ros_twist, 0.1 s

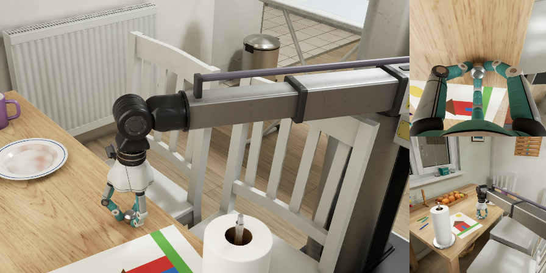R -326 -803 18, -3 -5 -100, 58 81 -6, 26, tips 0 -20 146, 18 11 146, -19 10 146. Camera 361 -1255 718, -61 60 -52, 68 74 4

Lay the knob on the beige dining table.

twist: {linear: {x: 0.001, y: 0.006, z: 0.003}, angular: {x: 0.15, y: -0.07, z: 0.00}}
gripper: {position: 0.010}
thumb: {thumb_x: 0.000, thumb_y: 0.018, thumb_z: -0.010}
index: {index_x: -0.022, index_y: -0.021, index_z: -0.022}
middle: {middle_x: 0.029, middle_y: -0.013, middle_z: -0.021}
